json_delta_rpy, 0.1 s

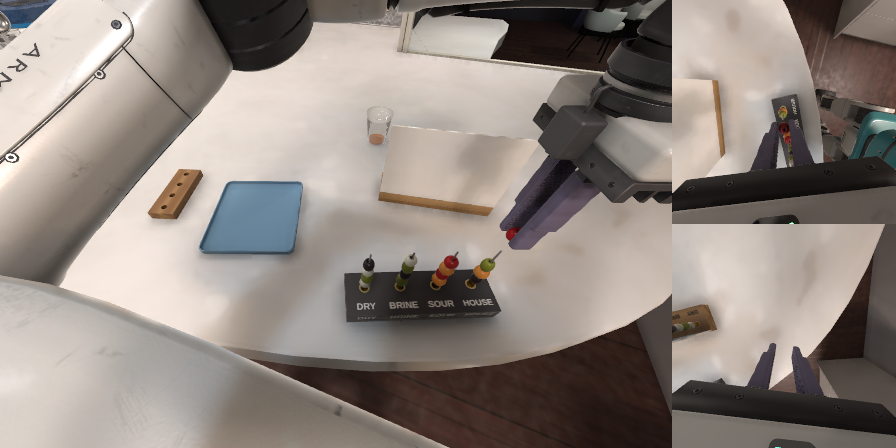R 599 -395 177, 0 0 -100, -24 -97 0, 30. L 409 -132 187, 0 0 -100, -95 -32 1, 19. Base. Head 20 51. Camera 142 26 444, 60 22 -77, 34 -94 0

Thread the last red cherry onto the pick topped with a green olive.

{"left": {"position": {"x": 0.1, "y": -0.6, "z": -3.0}, "grip": 0.11}}
